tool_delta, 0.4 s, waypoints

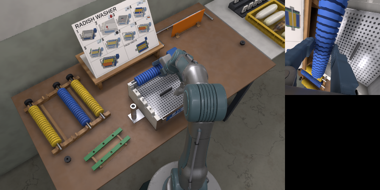R 98 1017 744, -26 89 37, 50 46 -73, 50. Base. Camera 1172, 0 86 52, 100 0 0

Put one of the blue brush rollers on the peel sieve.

R497501502500500500490 B500501500
